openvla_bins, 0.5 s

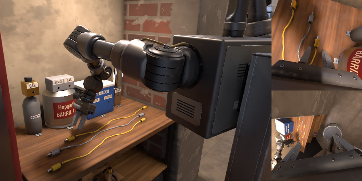R 489 -252 997, -42 84 35, 90 44 3, 110. L -279 165 974, -36 93 -8, -75 -23 62, 38. Camera 534, 5 -95 -31

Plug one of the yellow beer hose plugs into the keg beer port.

128 128 128 128 128 128 255 114 161 123 128 129 128 88
